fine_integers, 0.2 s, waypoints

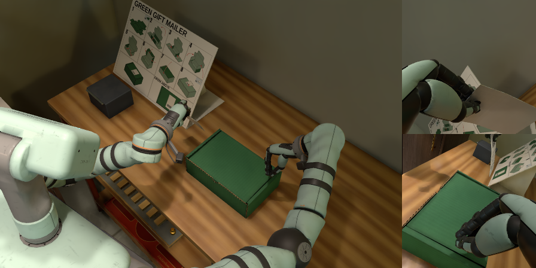R 557 -192 959, -34 5 -94, 21 98 -2, 0, tips 12 34 104, 18 42 105, 3 41 105. L 557 91 1016, 68 19 -71, -72 -3 -69, 0, tips 11 -37 103, 17 -43 105, 2 -47 104. Base. Camera -62 -415 1865, 52 38 -76, 58 -81 -1
55696,-19248,95867,-2941,-27788,-200,0,1226,3437,10394,1771,4208,10539,313,4087,10510,55675,9083,101570,-18118,16220,-5430,0,1065,-3732,10316,1660,-4302,10453,214,-4679,10388,0,0,0

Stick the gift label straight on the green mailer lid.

55670,-19243,95808,-2914,-27871,-275,26,1264,3769,10347,1785,3895,10438,319,4047,10495,56954,2997,101381,-18285,16030,-5857,0,1759,-6110,9033,1655,-2652,9603,376,-3802,9931,1,16,0
